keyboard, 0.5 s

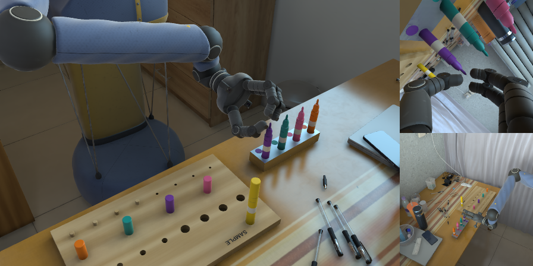R 163 542 697, 54 2 -84, 59 -73 36, 12, tips 0 -18 158, 15 16 160, -15 16 160. Base. Camera 686, 0 64 77, 100 0 0

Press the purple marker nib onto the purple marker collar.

> a1 r39 s1 x1
